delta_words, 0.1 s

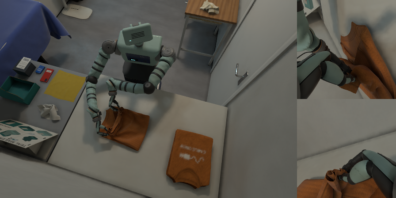R -284 1236 294, 83 41 -38, -46 12 -88, 0, tips 12 30 105, 18 42 106, 3 42 106. L -224 1237 481, 65 49 -58, 72 -14 68, 2, tips 13 -27 105, 18 -41 105, 1 -41 106. Base. Camera 1315, 1 91 42, 100 -1 0

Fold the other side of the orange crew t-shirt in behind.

R left 5 down 3 away 1 tipaway 2 tipright 3t503525489i498483492m501491495 L left 5 down 3 away 2 tipnear 1 tipright 3 close 2t502473489i497516492m502509495 B500500500
